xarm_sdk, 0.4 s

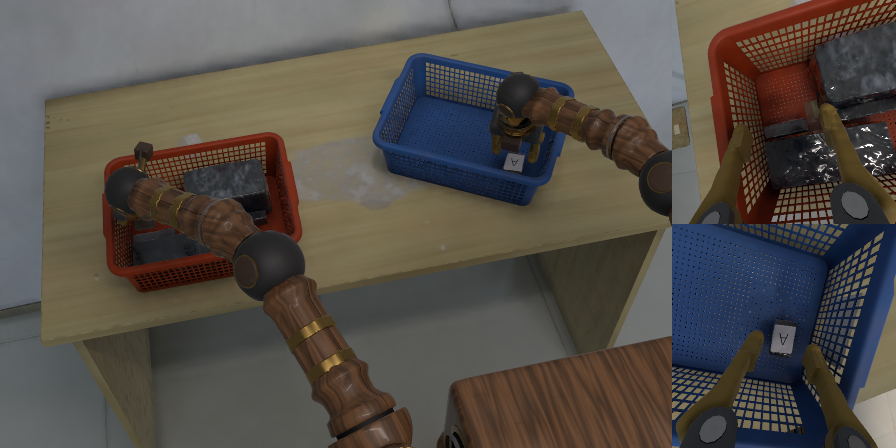R 673 -142 72, 27 -19 -94, -55 -84 1, 51. L 662 531 98, 51 1 -86, 2 -100 0, 84. Camera -302 338 1239, 60 -8 -80, -19 -98 -4
right.set_servo_cartesian([673.4, -141.6, 72.4, 179.4, -19.3, -32.9])
right.set_gripper_position(431)
left.set_servo_cartesian([662.1, 530.6, 97.6, -179.9, -30.5, 0.9])
left.set_gripper_position(711)

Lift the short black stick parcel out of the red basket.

right.set_servo_cartesian([668.8, -143.9, 146.9, 179.5, -19.2, -33.0])
left.set_servo_cartesian([662.2, 531.8, 64.3, -179.8, -30.7, 0.8])
